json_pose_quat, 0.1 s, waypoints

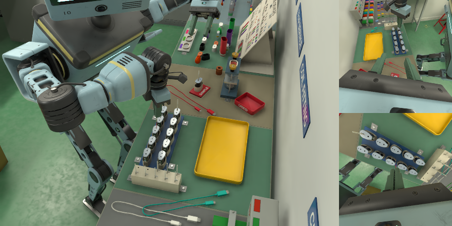R 431 -56 952, 0 0 -100, 89 -45 0, 1. L 364 263 1093, 23 -76 -61, -97 -14 -20, 50. Base. Camera 990 -685 1720, -46 57 -67, 78 63 0
{"right": {"position": [0.431, -0.056, 0.952], "rotation": [0.001, 0.851, 0.525, -0.001], "gripper": 0.001}, "left": {"position": [0.364, 0.263, 1.093], "rotation": [0.215, 0.648, -0.620, 0.387], "gripper": 0.050}, "base": [0.000, 0.000, 0.000]}

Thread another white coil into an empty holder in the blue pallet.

{"right": {"position": [0.409, -0.016, 0.952], "rotation": [-0.003, 0.912, 0.410, -0.006], "gripper": 0.000}, "left": {"position": [0.365, 0.262, 1.092], "rotation": [0.217, 0.648, -0.621, 0.385]}}
